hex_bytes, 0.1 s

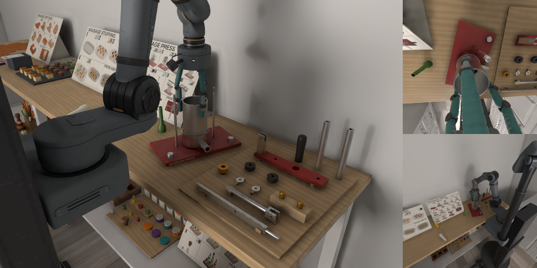R -22 401 930, 0 100 1, 100 0 -4, 80. Base. Camera 546, 0 47 88, 100 0 0

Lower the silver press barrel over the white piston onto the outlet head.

7F77F881E800800800721800800800
